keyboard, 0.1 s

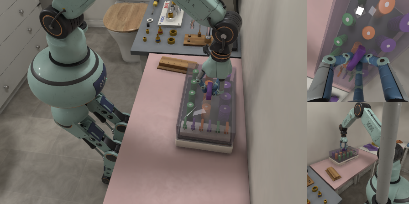R 161 675 662, -8 100 0, 98 8 -21, 13, tips 0 -21 146, 8 8 142, -7 8 142. Base. Camera 814, -5 74 67, 100 7 0

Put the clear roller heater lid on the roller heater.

> z3 thumb 0 -1 0 index 3 1 0 middle -3 1 0
